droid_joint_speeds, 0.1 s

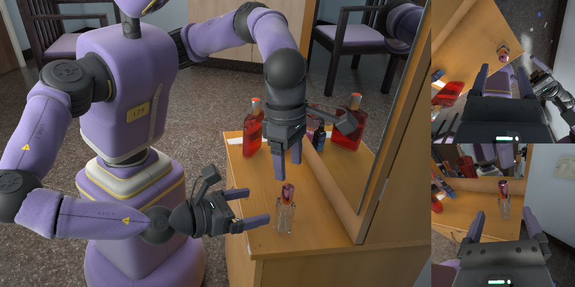R joints 80 57 -88 102 19 16 -134, 476 -57 702, 48 87 -12, 88 -48 4, 68. L joints 134 5 -118 63 118 -76 51, 506 7 773, 16 0 -99, 1 -100 0, 50. Torso joints 91. Camera 703 -438 1134, -53 64 -56, 77 63 -1

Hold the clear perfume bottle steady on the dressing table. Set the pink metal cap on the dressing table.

[-0.55, -0.13, 0.55, 0.03, 0.19, -0.24, -0.35, 0.00, -0.04, -0.01, -0.01, 0.04, -0.03, 0.05, 0.05, 0.26, 0.000]
